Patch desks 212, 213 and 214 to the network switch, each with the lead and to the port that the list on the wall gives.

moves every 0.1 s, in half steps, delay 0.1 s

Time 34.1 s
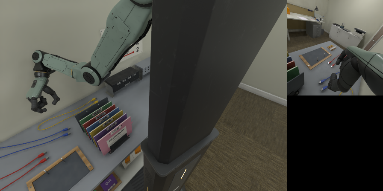C542 R375636376527594482459494409021t522528629i523585630m508552590r487548580e447582380

R501518514495508484500
R501508507499504493500
R500502500
hold
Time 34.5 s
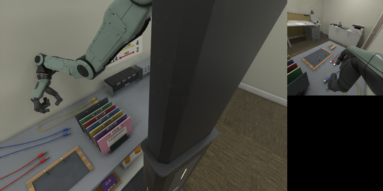C542 R375639379536590477454496411021t522528629i523585630m508552590r487548580e441577385

R501498498
hold
hold
R500502500
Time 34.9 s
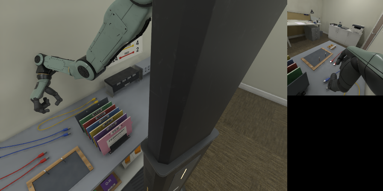C542 R375639378536591477454496411021t522528629i523585630m508552590r487548580e442577384

R500512500e497510501
R500524500e497524501
R500536500e500536500
R499544502e497538501
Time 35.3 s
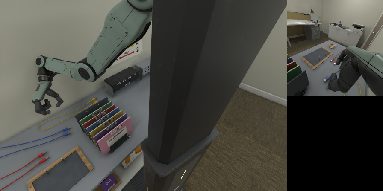C542 R376643378536591477454496411021t522528629i523585630m508552590r487548580e441580384

R500548500e497538501
R500542500e498538499
R500538500e500538500
R500538500e500538500
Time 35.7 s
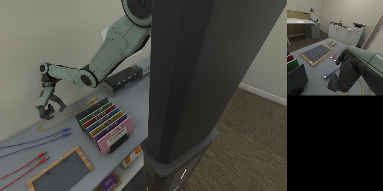C542 R375653378536591477454496411021t522528629i523585630m508552590r487548580e441588384

R500538500e500538500
R500536500e500540500
R500538500e500540500
R502540501e500540500
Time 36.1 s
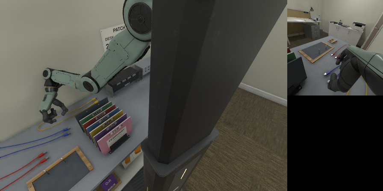C542 R375662378536591477454496411021t522528629i523585630m508552590r487548580e441597384

R502538501e500540500
R500536500e500540500
R500538500e500540500
R500536500e500540500
